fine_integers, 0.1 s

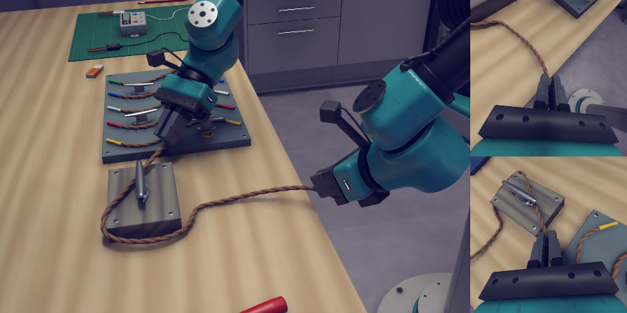R 814 -134 913, 70 37 -62, 47 -88 0, 6. L 645 113 905, 26 -74 -62, -94 -34 0, 6. Camera 1045 661 1383, -35 -77 -54, -90 43 -3
81366,-13424,91332,-25691,-6441,-12526,595,64475,11341,90510,20018,-14106,9678,637

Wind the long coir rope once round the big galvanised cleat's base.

79215,-9888,91519,-26323,-5111,-12890,0,61213,10717,90483,20047,-14219,9531,25
